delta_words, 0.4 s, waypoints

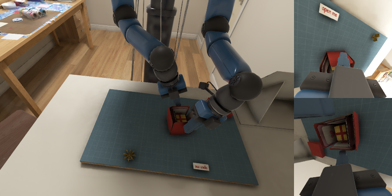R 154 442 395, 42 91 2, -91 42 -6, 0. L 174 442 274, -42 91 -3, -90 -42 -6, 0. Base. Camera 537, 5 73 68, 100 -6 0

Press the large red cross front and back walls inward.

R left 58 up 20 near 30 tipleft 4 L right 68 up 24 away 35 tipright 5 B500500500
